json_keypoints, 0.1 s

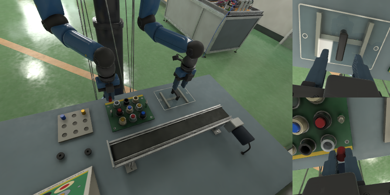R 314 -50 95, 1 -1 -100, 13 -99 1, 17. L 314 328 112, -1 1 -100, 13 -99 -1, 46. Base. Camera 754 -46 614, -59 26 -76, 26 96 12
{"right": {"points": [313.1, -49.6, 214.7, 311.3, -32.2, 94.6, 316.2, -68.6, 94.9]}, "left": {"points": [315.1, 327.5, 231.6, 318.7, 295.3, 111.4, 310.2, 361.1, 111.8]}, "base": [0.0, 0.0, 0.000]}

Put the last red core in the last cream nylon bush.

{"right": {"points": [308.3, 0.4, 220.1, 307.2, 10.4, 100.1, 309.9, -9.4, 100.1]}, "left": {"points": [315.1, 327.9, 231.5, 318.7, 295.5, 111.3, 310.1, 361.3, 111.6]}, "base": [-0.1, 0.1, 0.000]}
